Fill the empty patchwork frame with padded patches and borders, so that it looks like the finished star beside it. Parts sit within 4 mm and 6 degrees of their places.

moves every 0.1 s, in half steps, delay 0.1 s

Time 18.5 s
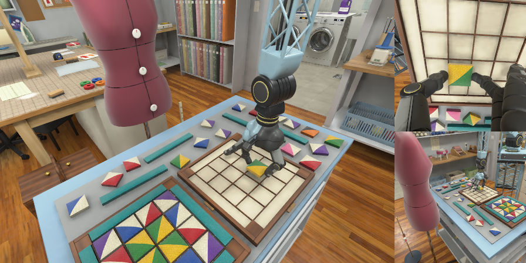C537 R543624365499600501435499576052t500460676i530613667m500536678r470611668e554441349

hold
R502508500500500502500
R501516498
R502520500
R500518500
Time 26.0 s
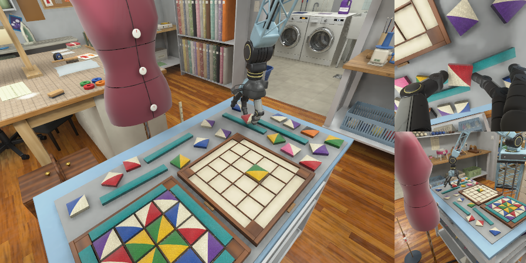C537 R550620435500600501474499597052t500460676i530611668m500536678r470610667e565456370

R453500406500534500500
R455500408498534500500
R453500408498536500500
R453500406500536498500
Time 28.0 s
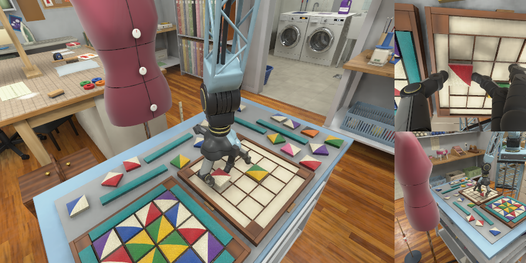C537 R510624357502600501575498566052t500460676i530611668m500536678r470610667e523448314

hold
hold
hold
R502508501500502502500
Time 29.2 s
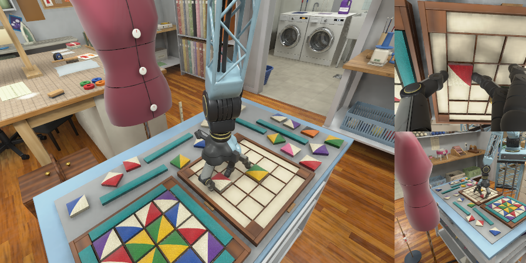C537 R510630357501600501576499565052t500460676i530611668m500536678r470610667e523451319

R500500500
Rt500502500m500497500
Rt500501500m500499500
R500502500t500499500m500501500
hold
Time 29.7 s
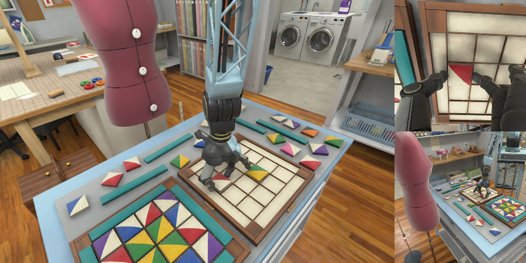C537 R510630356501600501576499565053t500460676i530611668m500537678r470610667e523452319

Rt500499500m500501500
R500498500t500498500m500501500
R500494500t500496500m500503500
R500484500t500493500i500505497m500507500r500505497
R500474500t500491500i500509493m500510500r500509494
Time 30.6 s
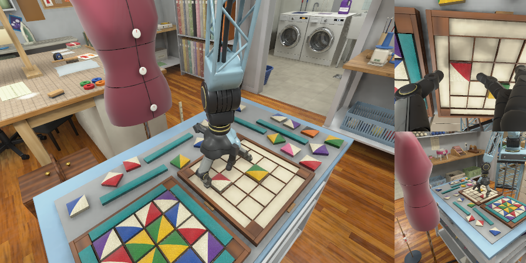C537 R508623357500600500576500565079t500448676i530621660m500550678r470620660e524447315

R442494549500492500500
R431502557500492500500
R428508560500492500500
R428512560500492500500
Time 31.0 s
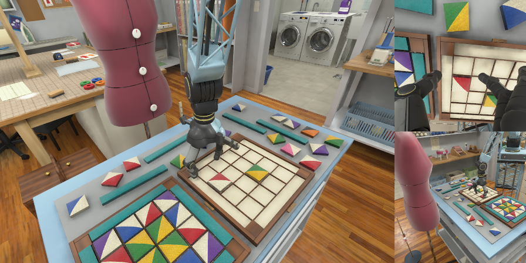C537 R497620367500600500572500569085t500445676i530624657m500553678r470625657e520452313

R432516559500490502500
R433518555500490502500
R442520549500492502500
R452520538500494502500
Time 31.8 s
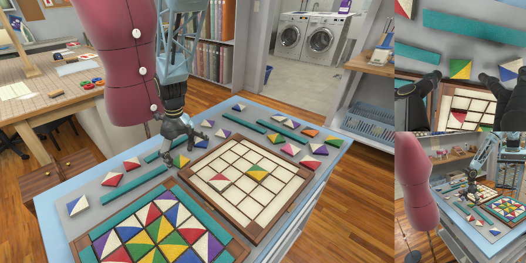C537 R475627386500600500564500577085t500445676i530624657m500553678r470624657e512470320

R500502502
R500500500
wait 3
Rt500503500m500497500
R498502499t500507500m500493500
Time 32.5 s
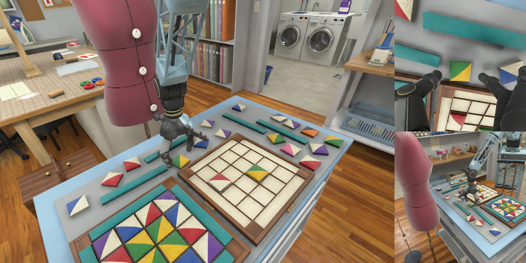C537 R475628387500600500564500577085t500445676i530624657m500553678r470624657e512471321

R498516499t500510500m500490500
R500530500t500511500m500489500
R502528501t500512500m500488500
R500514500t500512500m500488500
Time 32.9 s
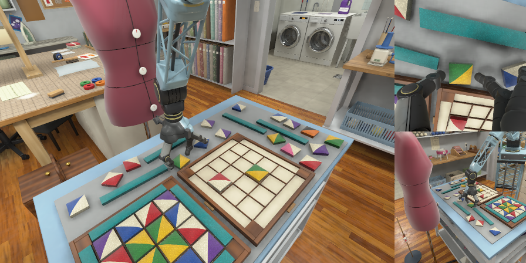C537 R474632386500600500564500577064t500455676i530624657m500542678r470624657e511473321

R500506498t500512500m500488500
Rt500504500m500497500
R500502500t500502499i500497503m500495499r500497503
R500500502i500493506m500495498r500494505
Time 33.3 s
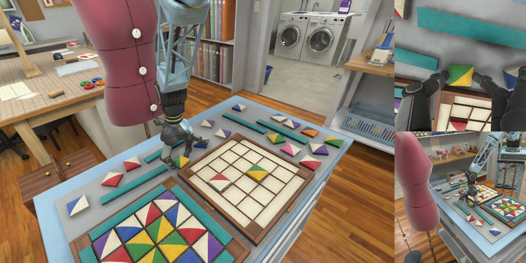C537 R474633386500600500564500577052t500462677i530624657m500537679r470624657e511475322

R500490500i500493506r500494505
R502476500e498486484
R508464498502502500500i500495504r500495504e504474481
R518458496e511464487
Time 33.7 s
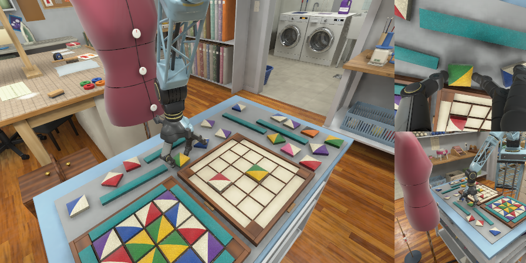C537 R475630386500600500564500577052t500461676i530617663m500536678r470618662e511473321

R540460495500504500500r500495503e519456493
R560466492500504500500e524450498
R579476487500506498500r500497502
R591482486500506498500
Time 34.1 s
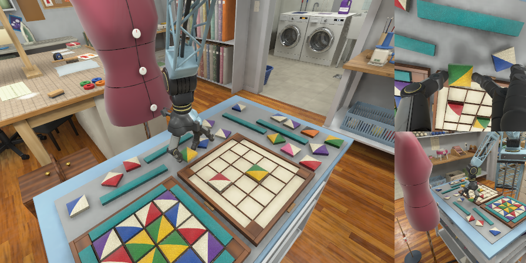C537 R484622385500600501566500575052t500461676i530614666m500536678r470612666e514464319

R597488485500508498500
R599492485500508498500
R597498483500506498500
R597500485500506498500
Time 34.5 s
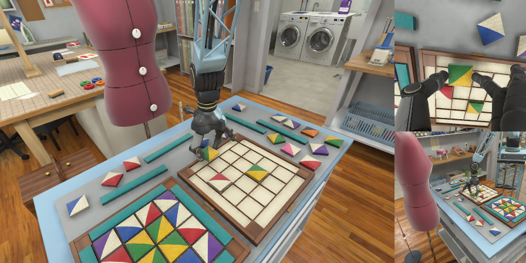C537 R505620381500600501570499571052t500461676i530614666m500536678r470611667e522454322

R598502487500508498500
R593506486500508500500
R579512487500506500500
R563518489500504498500
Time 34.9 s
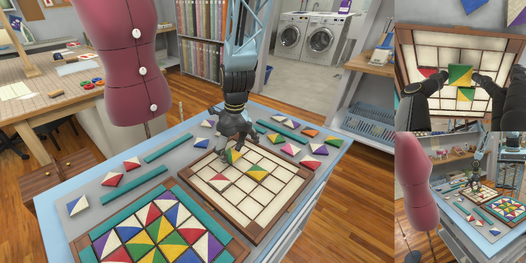C537 R525621378500600501574499567052t500461676i530614666m500536678r470611667e532447329

R541516492500504498500
R524512496
R514508499
hold
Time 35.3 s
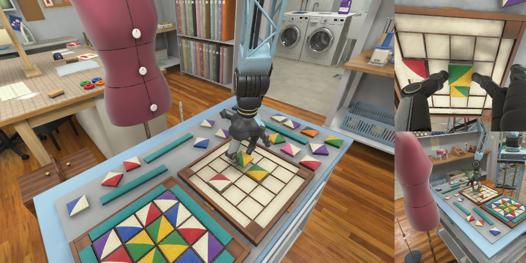C537 R533624377501600501575498566052t500461676i530614666m500536678r470611667e537446336

hold
hold
R500500500
hold
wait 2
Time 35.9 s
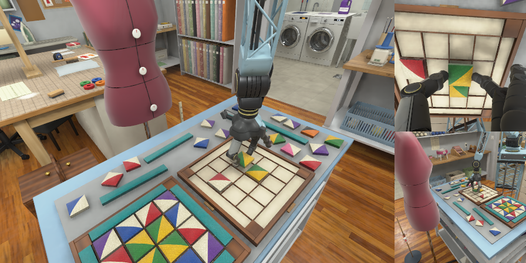C537 R533625377501600501575498566052t500461676i530614666m500536678r470611667e537446337

R502508500
R502516501499502502500
R500520502
R500520500
R500516498
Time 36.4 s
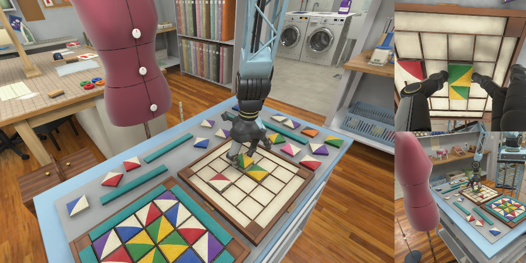C537 R533627377500600501576499565052t500461676i530614666m500536678r470611667e538448340

R500510498
hold
hold
hold
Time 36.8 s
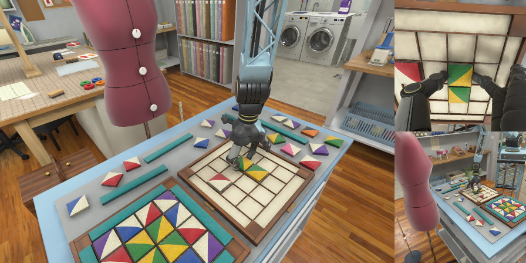C537 R533630377500600501576500565052t500461676i530614666m500536678r470611667e538450342

Rt500501500m500498500
R500502500t500501500m500499500
R500502500t500499500m500501500
Rt500499500
Rt500498500m500501500
Rt500498500m500501500
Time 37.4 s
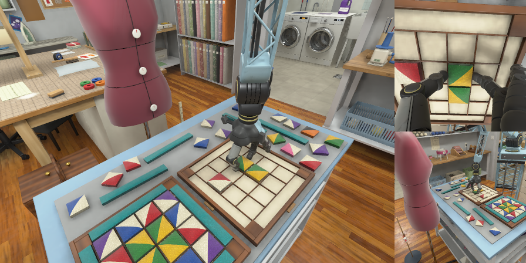C537 R533630377500600501576500565055t500460676i530614666m500538678r470611667e538450342

Rt500494500i500501499m500505500r500501499
Rt500492500i500505496m500508500r500507495
Rt500490500i500508494m500511500r500510493
Rt500489500i500508493m500511500r500510492
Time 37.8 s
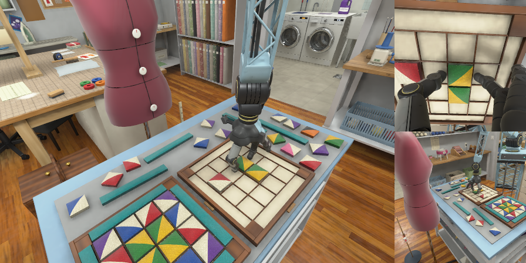C537 R533630377500600501576500565066t500454676i530617664m500543678r470615665e538450342

Ri500506495m500508500r500507494
hold
Ri500502498
hold
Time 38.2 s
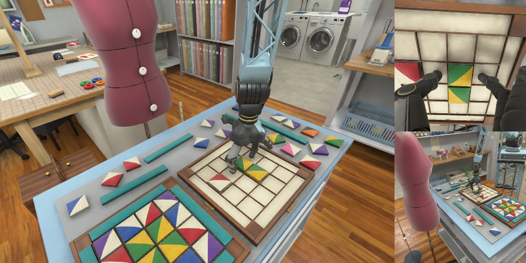C537 R533630377500600501576500565084t500445676i530624657m500552678r470624658e538450342

Rr500501499
Ri500504496
Ri500505496
R500498500
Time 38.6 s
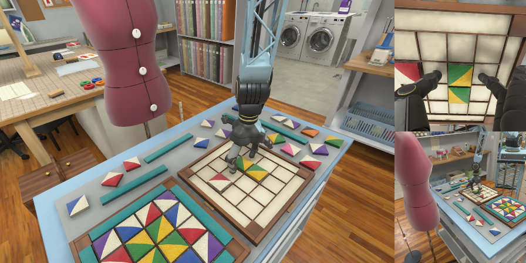C537 R533630377500600501576500565084t500445676i530621660m500553678r470624657e538450342

R500490500i500503497
R500478500
R499468504500498500500
R496462509
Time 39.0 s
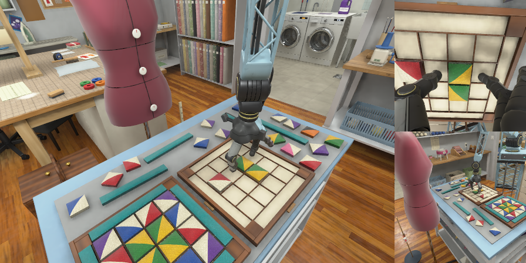C537 R533627377500600501576500565084t500445676i530625657m500553678r470625657e538449341

R490464525500494500500
R482474545500490500500
R475486566500486500500
R468496582500484498500
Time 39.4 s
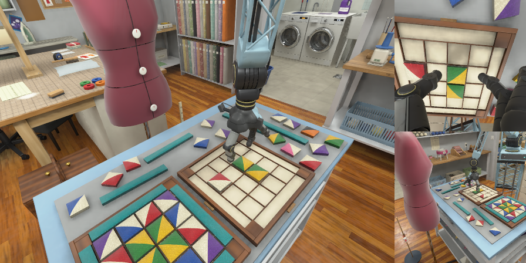C537 R531620384500600501572500569084t500445676i530625656m500553678r470625657e538445337

R466498590500484500500
R464500591500484500500
R466500590500484500500
R464500589500484500500
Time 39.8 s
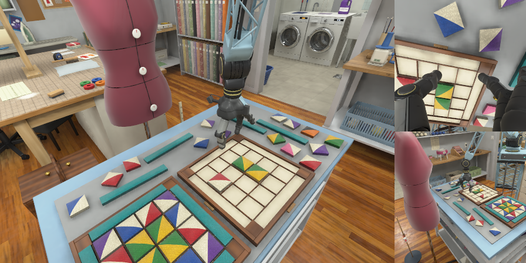C537 R523620403500600500563500577085t500445676i530625656m500553678r470625657e535452341

R464502591500484502500
R466502590502484501500
R466506590502484501500
R464510589500484502500
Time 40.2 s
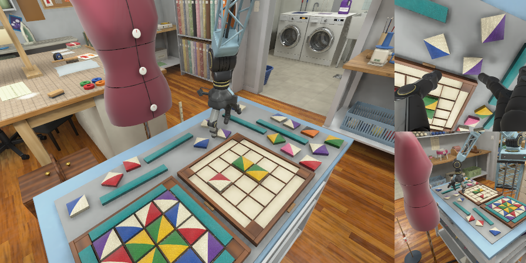C537 R516620422501600500554500584085t500445676i530625656m500553678r470625657e534462348

R464514589500484502500
R466518588502484501500
R469520577502486501500
R475520566500486502500
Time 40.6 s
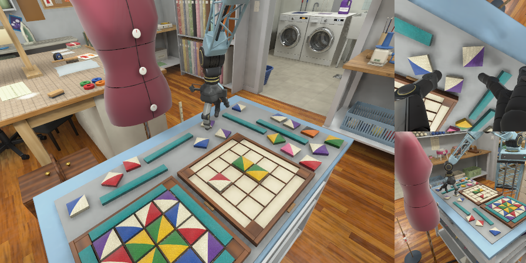C537 R509624441500600500543500590085t500445676i530625656m500553678r470625657e534475357

R481518550500488502500
R487516532502492501500
R491510514
R497506505
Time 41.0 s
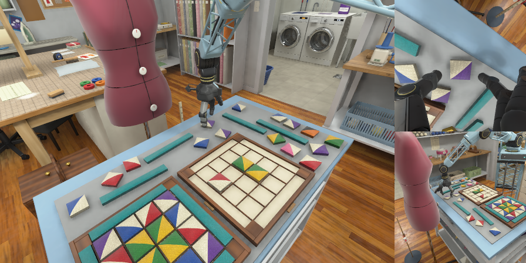C537 R505627450500600499536500593085t500445676i530625656m500553678r470625657e535487364

hold
R500500502500500500500
hold
hold
